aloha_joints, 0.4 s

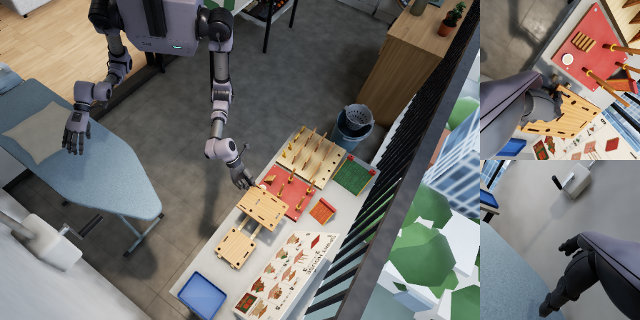R joints -20 8 135 0 -55 1, 418 -301 260, 39 -10 -91, 92 9 39, 96, tips 15 -12 123, 26 105 124, 5 106 125, -16 106 122, -40 102 103. L joints 1 3 91 -33 -66 -126, 485 438 164, 65 74 -16, 15 8 99, 2, tips 27 -72 103, 24 -90 125, 5 -88 126, -11 -37 59, -27 -36 55. Torso joints 619. Base. Camera 1100 354 1381, -52 0 -85, -9 99 6
[0.016, 0.052, 1.595, -0.582, -1.156, -2.202, 0.02, 0.027, -0.072, 0.103, 0.024, -0.090, 0.125, 0.005, -0.088, 0.126, -0.011, -0.037, 0.059, -0.027, -0.036, 0.055, -0.351, 0.142, 2.356, -0.001, -0.957, 0.009, 1.00, 0.015, -0.012, 0.123, 0.026, 0.105, 0.124, 0.005, 0.106, 0.125, -0.016, 0.106, 0.122, -0.040, 0.102, 0.103, 0.619, 0.000, 0.000, 0.000]

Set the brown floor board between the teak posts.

[-0.103, 0.244, 1.854, -0.401, -1.302, -2.218, 0.00, 0.028, -0.083, 0.090, 0.023, -0.078, 0.125, 0.005, -0.079, 0.124, -0.011, -0.037, 0.059, -0.027, -0.036, 0.055, -0.351, 0.140, 2.356, -0.003, -0.957, 0.007, 1.00, 0.015, -0.012, 0.123, 0.026, 0.105, 0.124, 0.005, 0.106, 0.125, -0.016, 0.106, 0.122, -0.040, 0.102, 0.103, 0.619, 0.000, 0.000, 0.000]
